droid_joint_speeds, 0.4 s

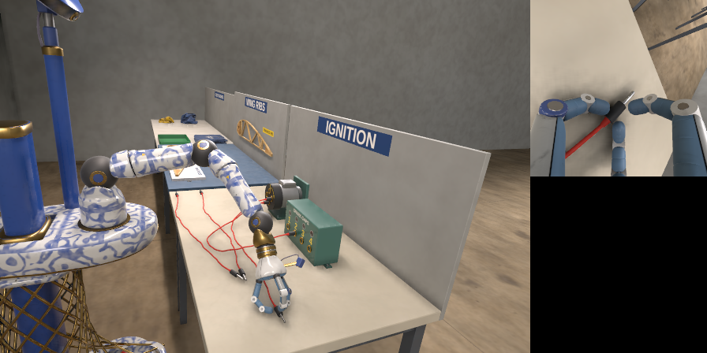R joints 0 75 -53 82 33 21 105, 522 -449 11, 2 -66 -76, -85 -41 33, 28, tips 0 -22 132, 19 11 132, -19 11 133. Torso joints 584. Base. Camera 198 -1091 625, 35 89 -30, 93 -35 7

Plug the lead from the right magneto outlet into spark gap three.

[0.03, -0.02, 0.04, 0.01, 0.00, -0.03, -0.05, 0.89, 0.000, 0.019, 0.001, -0.017, -0.010, 0.000, 0.017, -0.011, -0.001, 0.000, 0.000, 0.000, 0.000]
